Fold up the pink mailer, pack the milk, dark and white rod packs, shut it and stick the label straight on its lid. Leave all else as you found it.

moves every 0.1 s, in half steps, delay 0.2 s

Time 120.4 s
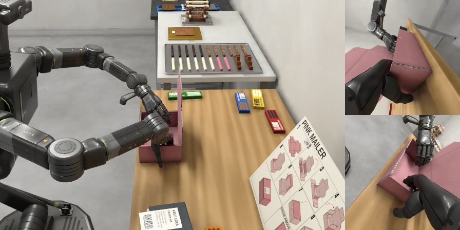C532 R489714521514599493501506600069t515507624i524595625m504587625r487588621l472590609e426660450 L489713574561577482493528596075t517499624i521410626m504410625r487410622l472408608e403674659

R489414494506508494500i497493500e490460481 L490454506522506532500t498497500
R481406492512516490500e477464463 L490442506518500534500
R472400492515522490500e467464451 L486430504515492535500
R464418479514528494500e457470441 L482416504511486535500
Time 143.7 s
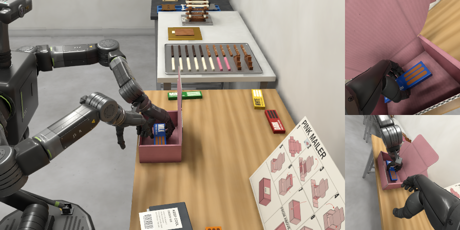C532 R465680499506600506562492578066t515506624i521588625m504587625r487588621l472590609e396646420 L486716550500600501400500496043t515484624i521426625m504425625r487426622l473429610e429656622

hold
hold
hold
hold
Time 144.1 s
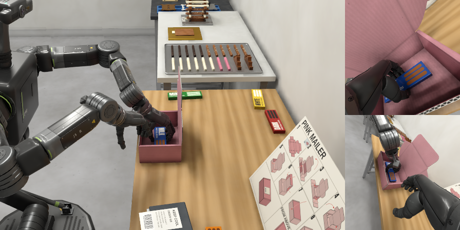C532 R465680499506600506561492578066t515506624i521588625m504587625r487588621l472590609e396646420 L486718550500600501400500496043t515484624i521426625m504425625r487426622l473429610e429657622

Lt501490499r501502499
hold
L500498504
hold
hold
